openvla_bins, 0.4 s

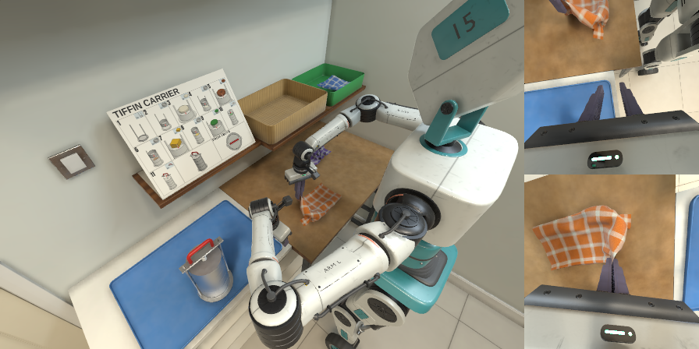R 167 97 1095, 5 72 69, -92 30 -26, 3. L 68 238 888, 27 53 80, 71 46 -54, 39. Base. Camera 900, -5 -73 -69

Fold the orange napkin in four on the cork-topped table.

139 111 122 130 157 156 6 128 128 128 128 128 128 77 128 128 128
